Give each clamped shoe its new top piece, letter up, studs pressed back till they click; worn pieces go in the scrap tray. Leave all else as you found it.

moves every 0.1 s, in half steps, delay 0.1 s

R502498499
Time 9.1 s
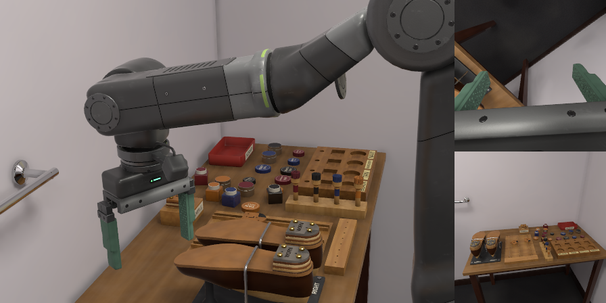C520 R469610445500600500423500437110e547523403

B500498501
B501492505
B503483511
R505500504 B504475516
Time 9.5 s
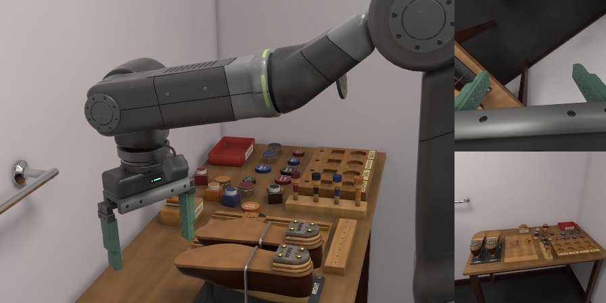C520 R470610445500600500424500435110e549523405

B505467521
B506460526
B508453531
B509447535
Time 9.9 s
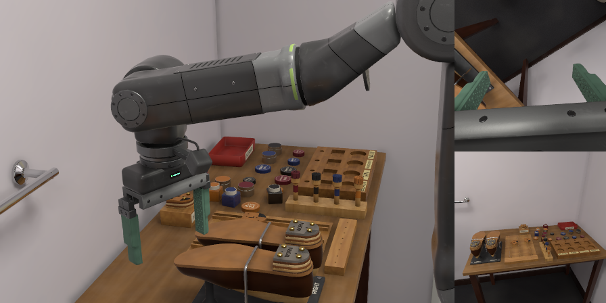C520 R477610450500600500429500430110e558523416

B510442538
B511438541
B512434543
B512432545
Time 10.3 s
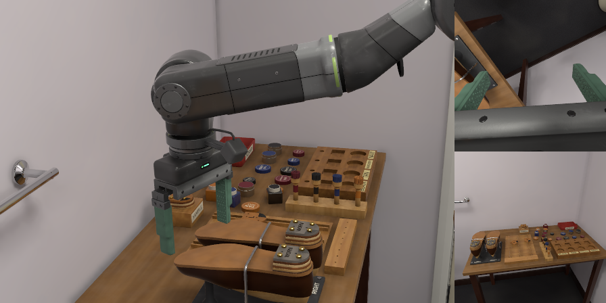C520 R487610458500600500438500422110e572523434

B512430546
B513429546
B513429546
B512431545
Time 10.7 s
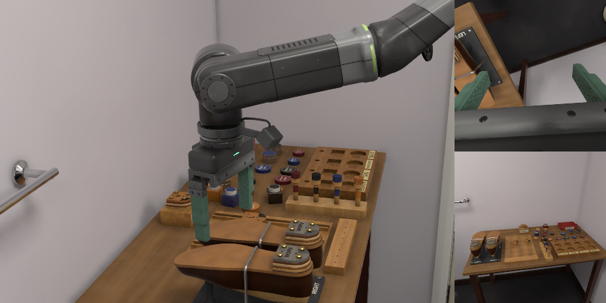C520 R497610469500600500449500414110e584523456

B512434544
B511437541
B510441539
B509446535
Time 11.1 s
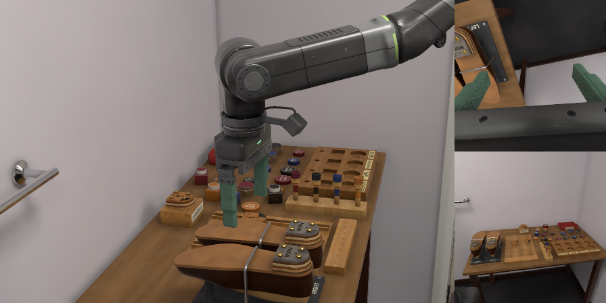C520 R505610479500600500460500408110e593523477

B508452531
B507458527
B506465523
B504473518
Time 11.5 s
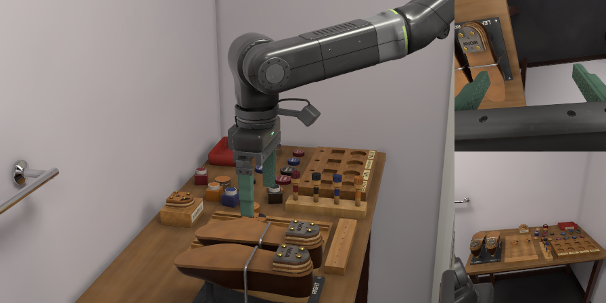C520 R509610487500600500468500405110e597523492

B502482512
B501490507
B501495502
B501494500
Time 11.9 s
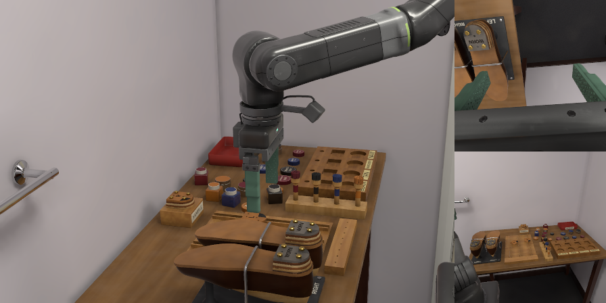C520 R511610489500600500470500405110e598523497

B502487500
B504478500
B506469500
B506462500
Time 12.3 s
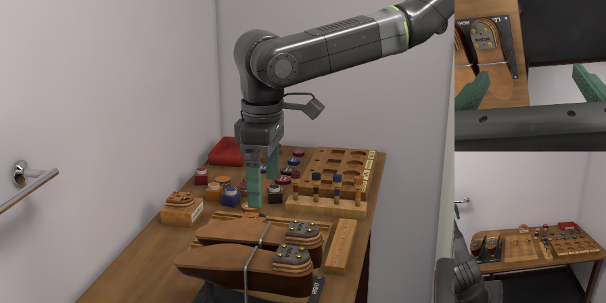C520 R512610497500600500470500405110e599523506

B507456500
B508450500
B510444500
B510439500
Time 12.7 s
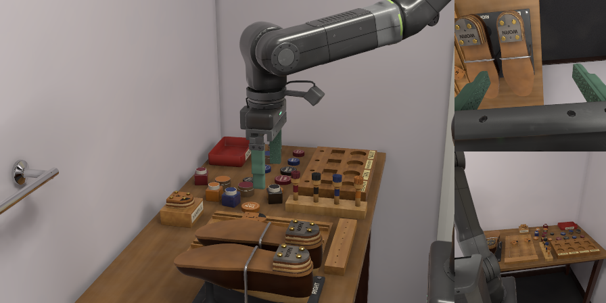C520 R515610518500600500470500405110e602523527

B511436500
B511433500
B512430499
B512429499
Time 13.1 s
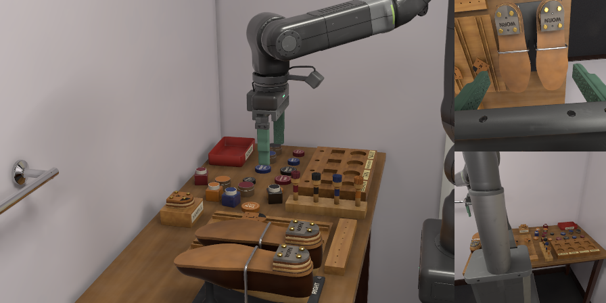C520 R518610547500600500470500405110e606523555

B512429500
B512429500
B512430500
B511433500
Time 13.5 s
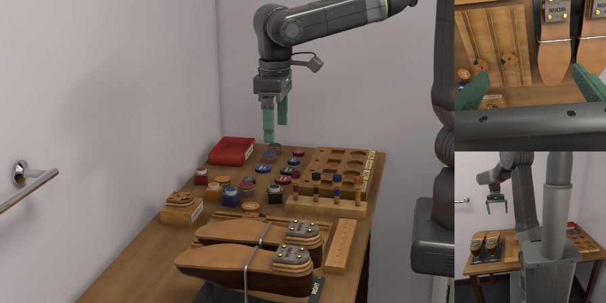C520 R523610578500600500470500405110e610523586

B510436500
R502498499 B510440500
B510445500
B508451500
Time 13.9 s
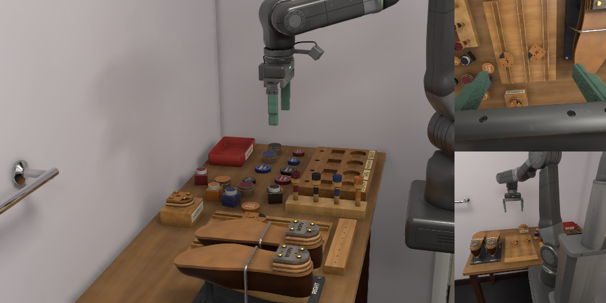C520 R526610605500600500470500405110e614523612

B507457500
B506464500
B505472500
B504479500
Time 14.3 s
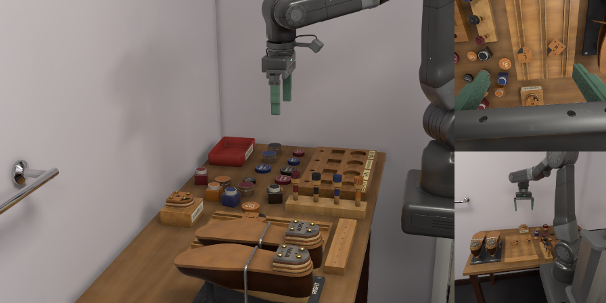C520 R529610621500600500470500405110e616523628

B502487500
hold
hold
hold
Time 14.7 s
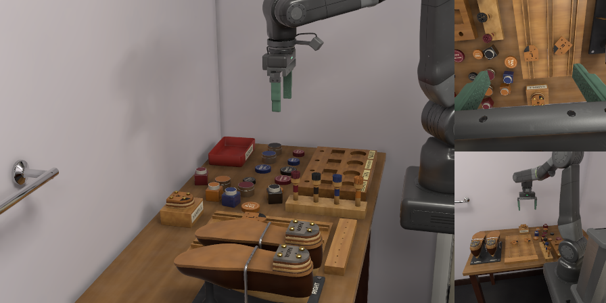C520 R529610624500600500470500405110e617523631

hold
hold
R510498483
R522494458
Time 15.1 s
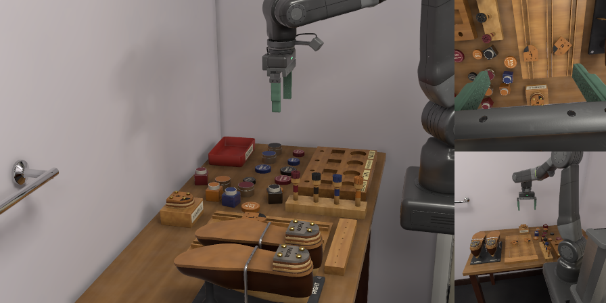C520 R530610622500600500470500405110e617523631

R540490424
R554490395500498500500
R561488378
R564486374
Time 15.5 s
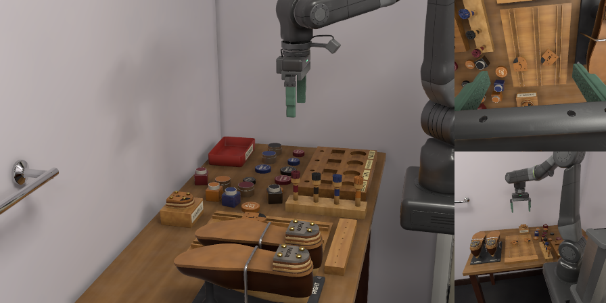C520 R540608602500600501471501404110e624522629

R563488376
R559488384
R544490412497498499500
R529494444
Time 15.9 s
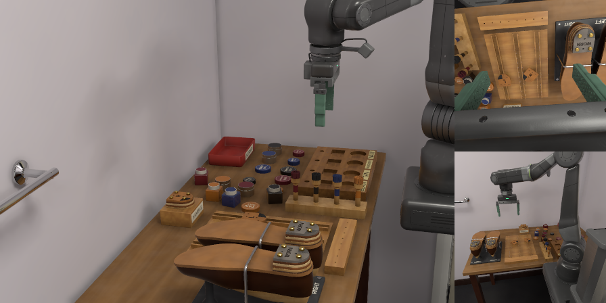C520 R551606578500600501471501404110e627522625

R513496474
hold
R501500502
hold
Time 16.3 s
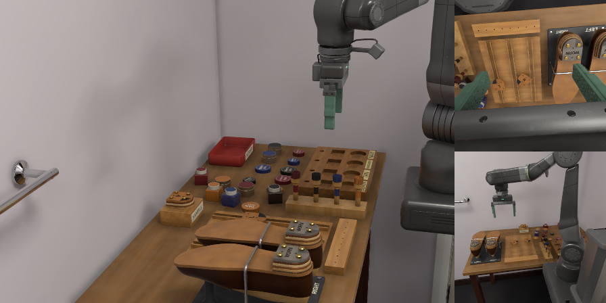C520 R553605574500600500472500404110e627522625

hold
hold
R501498504
hold
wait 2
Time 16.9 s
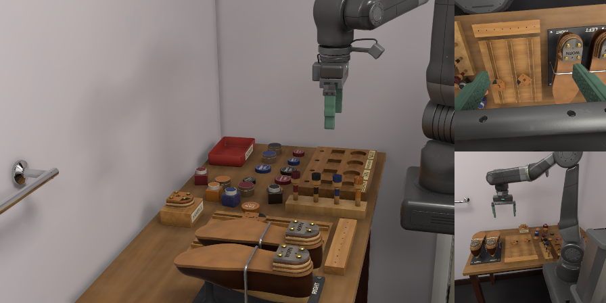C520 R553605575500600500472500404110e627522625

R492512488500500500460
R481528472500500500460
R463552446500500500460
R449570423
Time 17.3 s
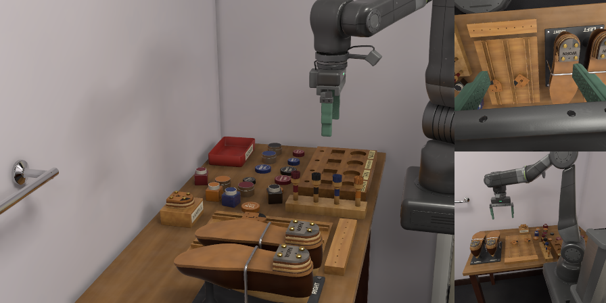C520 R549611568500600500472500404109e621524618

R440584410500502500460
R439586408500502500460
R439588408498500501460
R438588407498500501475
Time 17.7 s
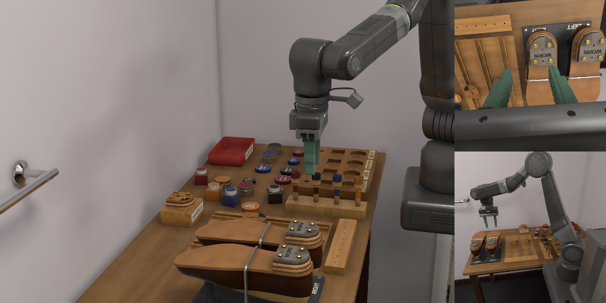C520 R536630549501600501471501404029e604534599

R439588408498502501500
R442586412
R456580433
R471570457
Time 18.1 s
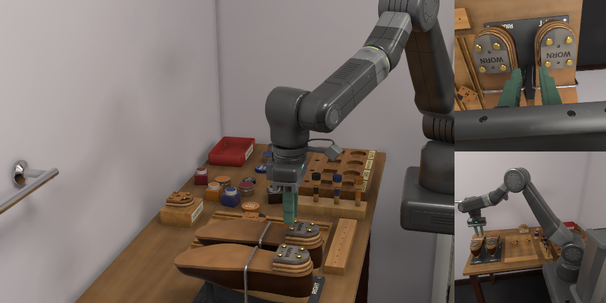C520 R524648531501600501470501405023e591551582

R486550480
R498530494
R503512501
hold
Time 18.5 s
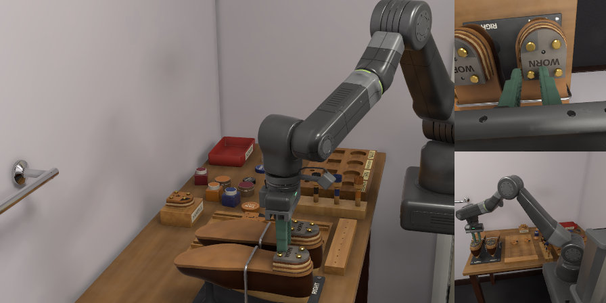C520 R522656528500600500470500405023e588555578

hold
R501498502500500500478
hold
hold
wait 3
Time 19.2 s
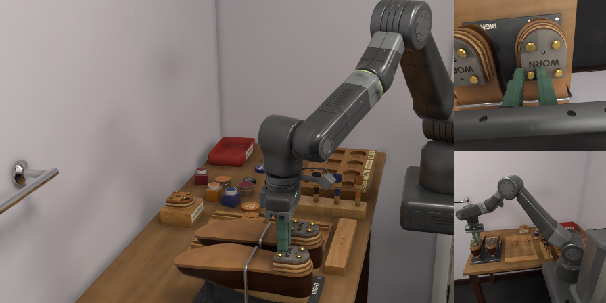C520 R522656528500600500470500405010e588555578

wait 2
R502492503
R502482503
R502464503
R501450502
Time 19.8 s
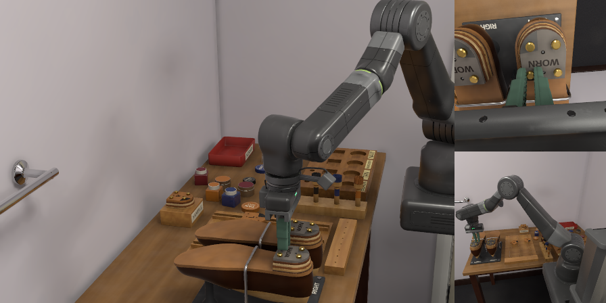C520 R522654528500600500470500405010e589554579

R509446513
R524446535
R535460551
R535480554
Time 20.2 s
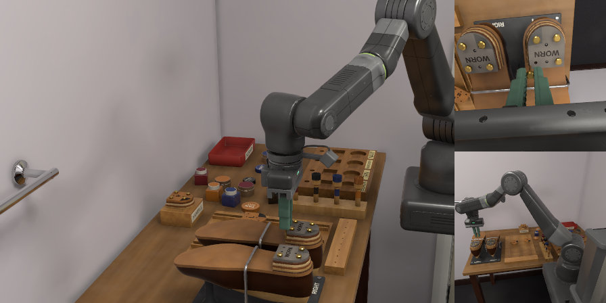C520 R525643532500600500470500405010e594546586

R541498564
R554508582
R566518600
R569532608
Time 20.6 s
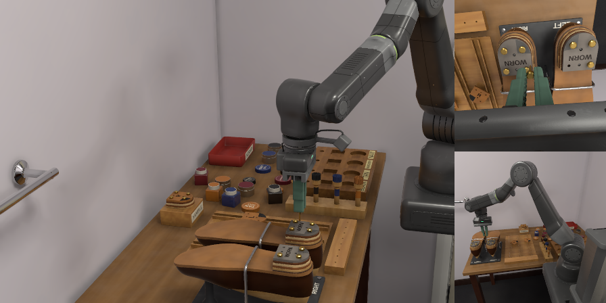C520 R535643548500600500470500405010e601536596

R569546608
R567560604
R565570598
R563578595
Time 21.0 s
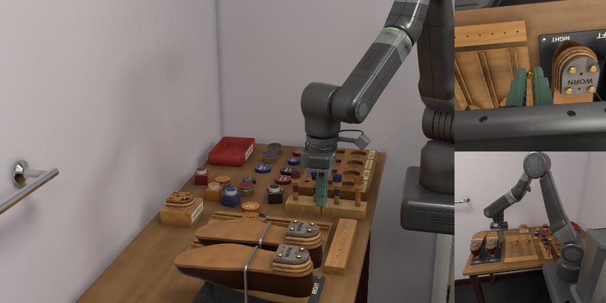C520 R549655570500600500470500405010e607531605

R556582588
R548584576
R536574556
R520558530
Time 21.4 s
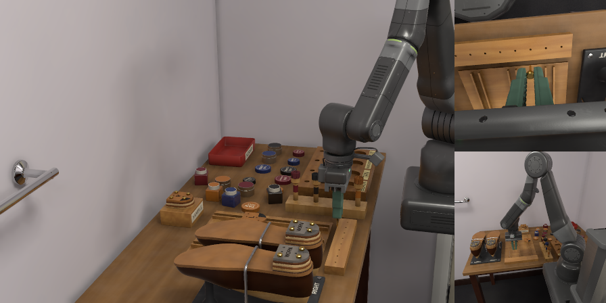C520 R561673588501600500470500405010e602534603

R508536512
R503514505
R502502503
hold
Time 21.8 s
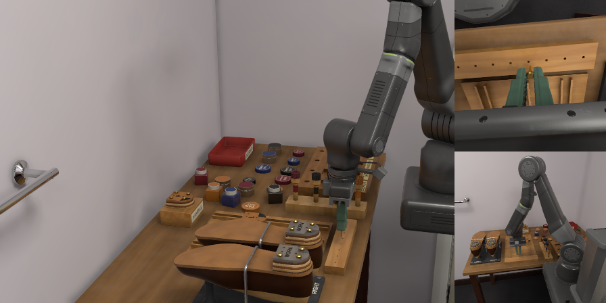C520 R562679590500600500470500405010e598536601

hold
R500506500
R499512503
R501516504
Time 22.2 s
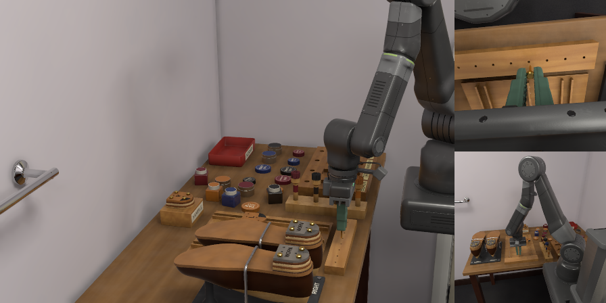C520 R562680590500600500470500405010e597537600

R502520506
R501522504
R499524503
R501522502
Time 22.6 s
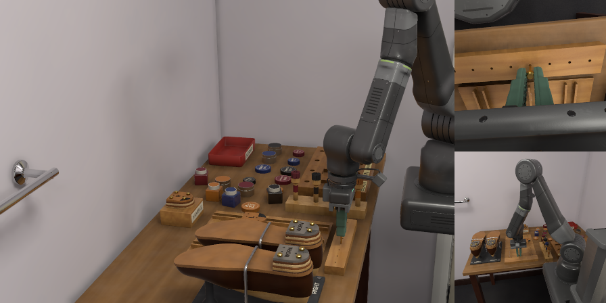C520 R562685591500600500470500405010e594540597

R501518502
R501510502
hold
hold
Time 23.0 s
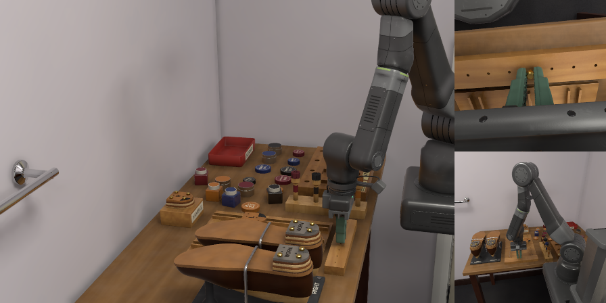C520 R562688591500600500470500405010e592542595

R501500502498500501510
hold
hold
hold
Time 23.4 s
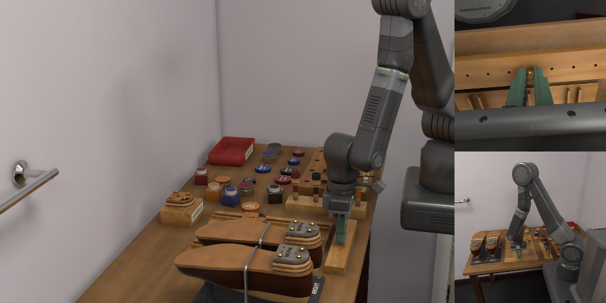C520 R562688591500600499470500405016e592542595

hold
hold
R501494502
R501476497
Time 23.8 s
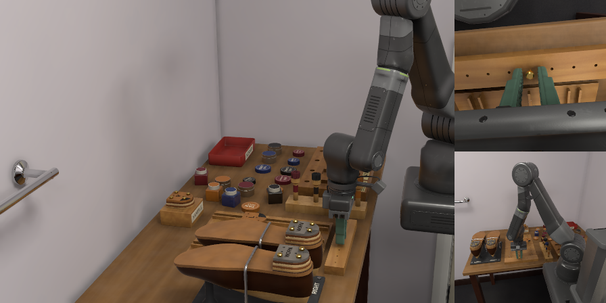C520 R562688591500600500470500405020e592542595

R496454491
R486426469
R474406440
R462400417
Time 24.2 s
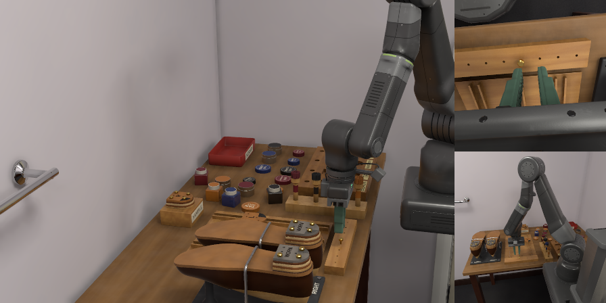C520 R559673584500600499470499405020e601534601

R455404402
R448414393
R445426385
R442442377500500500500
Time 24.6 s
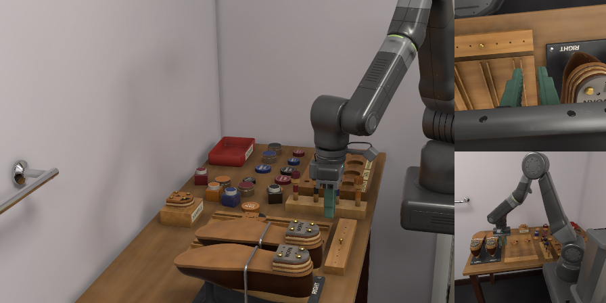C520 R548655561500600500470500405020e605534599

R440456374
R438472371
R441488375
R455516402
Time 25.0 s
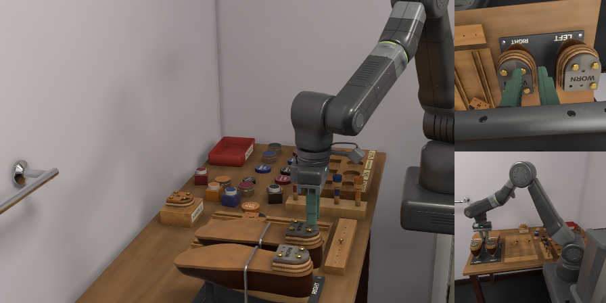C520 R535648533500600500470500405020e598544585

R470538436
R484540470
R496528491
R501514502
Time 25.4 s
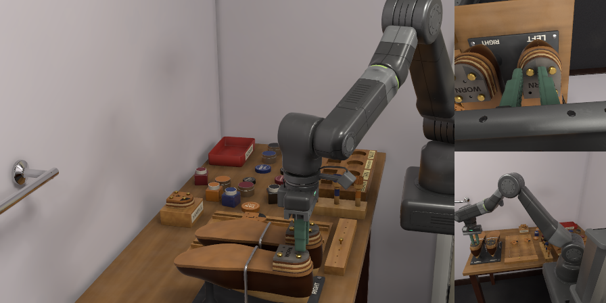C520 R531655524500600500470500405020e593552577

hold
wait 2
R501498502500500500481
hold
hold
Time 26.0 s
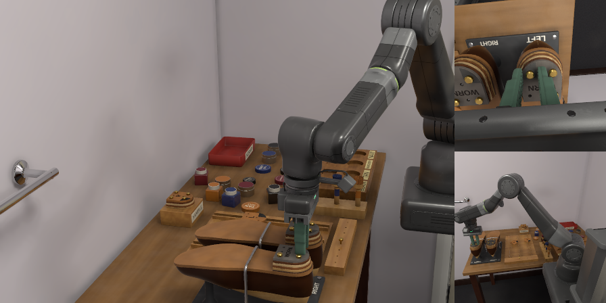C520 R531656524500600500470500405013e593553577

hold
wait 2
R501492502
R501482502
R501464502
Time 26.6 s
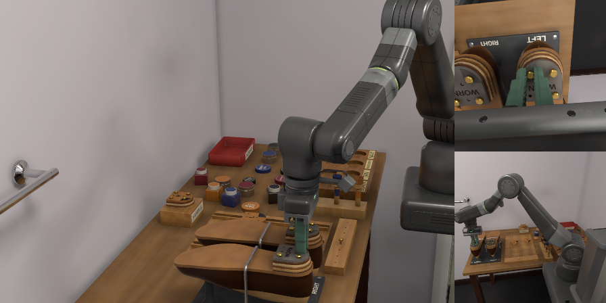C520 R531655524500600500470500405010e593552577

R501450502
R509446516
R521446541
R538460573
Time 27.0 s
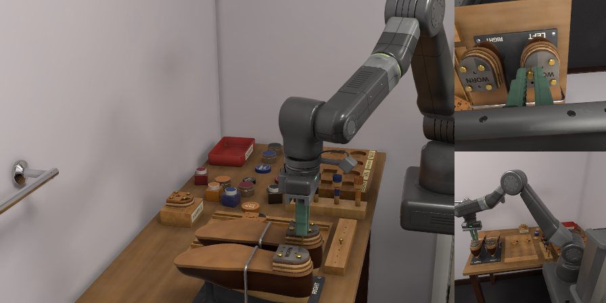C520 R532644528500600500470500405010e597546583

R550484601
R558510616
R559528617
R557544614
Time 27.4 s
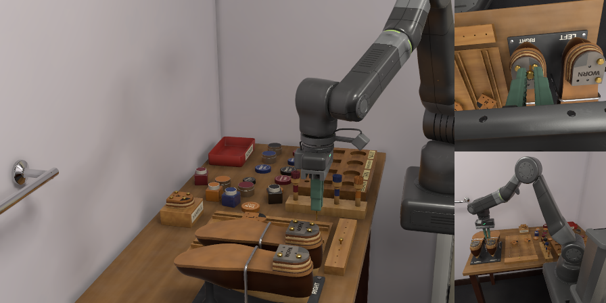C520 R544645551500600499470499405010e605534597

R555558608
R550572601
R547584594
R542590583
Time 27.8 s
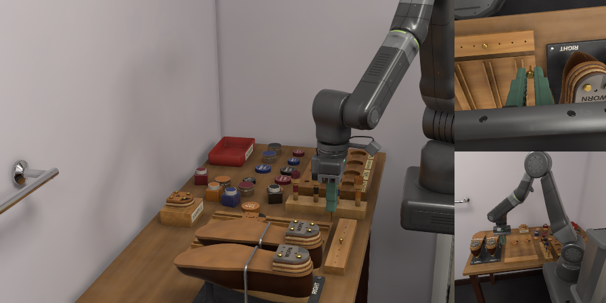C520 R554660572500600500470500405010e607532603

R534590571
R524578549
R514558527
R505534511
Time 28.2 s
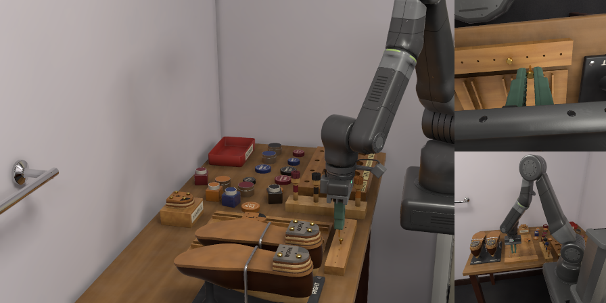C520 R560677583500600500470500405010e600536599

R502514503
hold
hold
R501498502
R501502502
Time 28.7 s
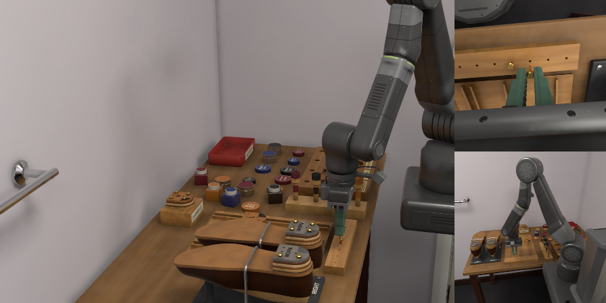C520 R560679583500600500470500405010e598537598

R501508502
R501516502
R499518503
R499520503
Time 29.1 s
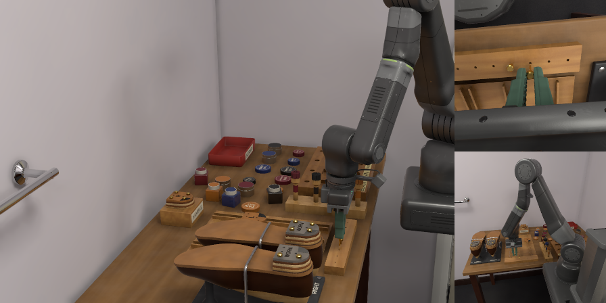C520 R560682583500600500470500405010e596539596

R501524502
R500524500
R501522502
R501514502
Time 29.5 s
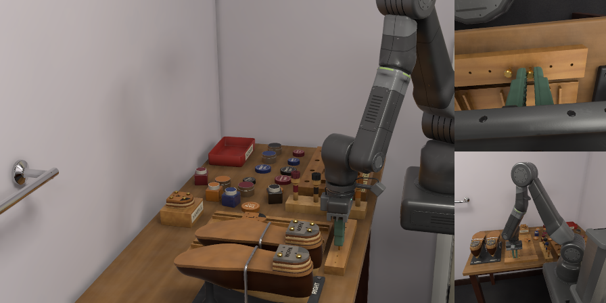C520 R560687583500600500470500405010e593542593

R501506502
hold
hold
hold
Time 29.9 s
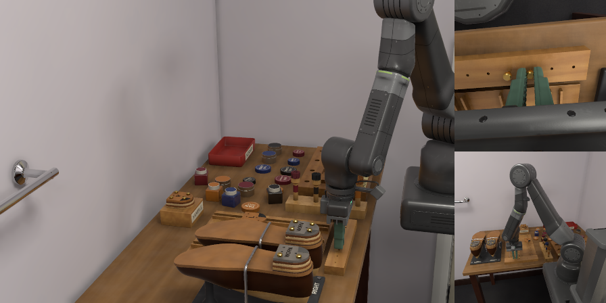C520 R560688583500600500470500405010e592543592

hold
R501498502500500500510
hold
hold
hold
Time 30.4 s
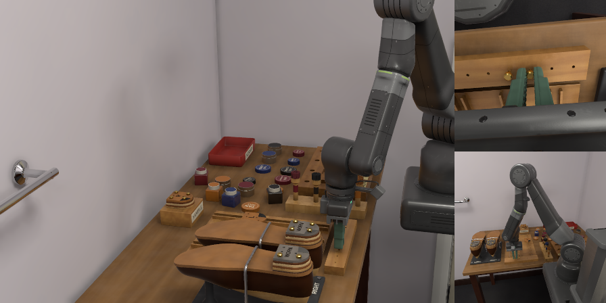C520 R560688583500600500470500405010e592543592

hold
hold
R501496502
R500482500
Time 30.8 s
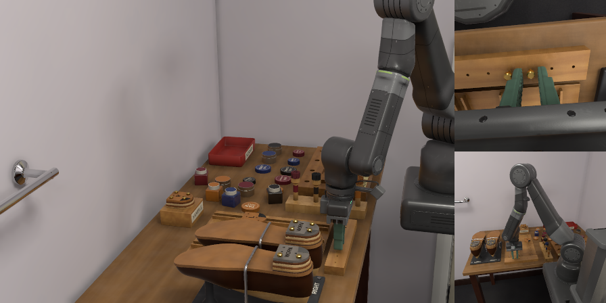C520 R560688583500600500470500405020e592543592

R499462496
R492434481
R484412463
R472402442
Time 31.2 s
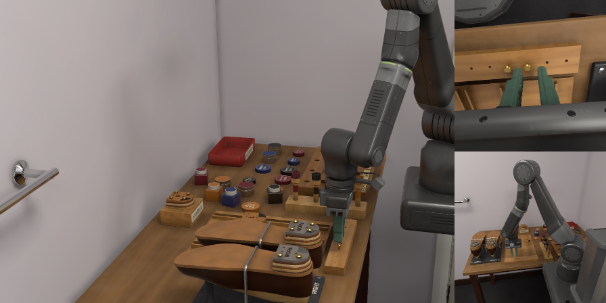C520 R558677580500600500470500405020e600536598

R466404426
R459412412
R454422405
R451436398
